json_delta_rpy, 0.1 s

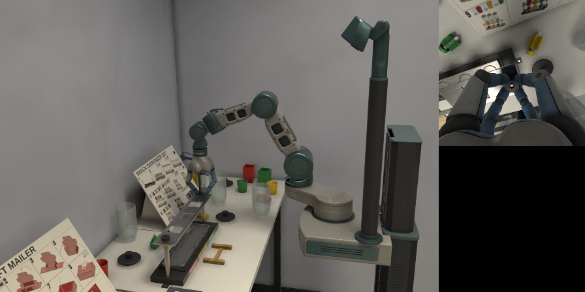R 596 -61 175, 0 0 -100, -90 -44 0, 22, tips 0 -21 157, 20 0 157, 0 20 157, -20 0 157. Base. Camera 28 1516 851, 28 -92 -28, -96 -28 -4

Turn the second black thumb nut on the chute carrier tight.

{"arm": {"grip": 0.05, "thumb": {"thumb_x": 0.0, "thumb_y": -14.3, "thumb_z": 8.0}, "index": {"index_x": 20.8, "index_y": 0.0, "index_z": 14.1}, "middle": {"middle_x": 0.0, "middle_y": 19.4, "middle_z": 12.5}, "ring": {"ring_x": -19.7, "ring_y": 0.0, "ring_z": 13.9}}}
